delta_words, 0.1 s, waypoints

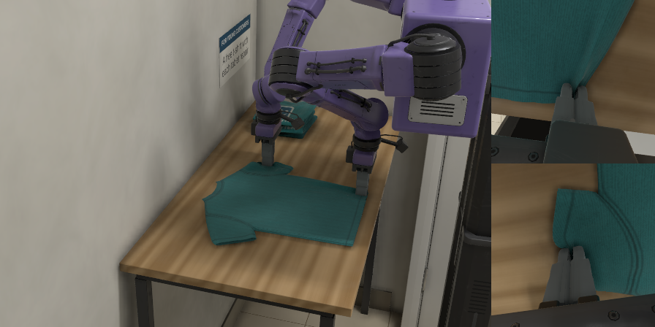R 70 824 1674, 1 100 2, -30 2 -96, 4. L 308 827 1515, 1 100 1, 30 -2 95, 5. Base. Camera 842, 0 45 90, 100 -1 0

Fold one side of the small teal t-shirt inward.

R left 3 up 21 near 9 tipnear 1 open 2 L left 1 up 7 near 3 tipaway 3 tipright 1 open 1 B500500500
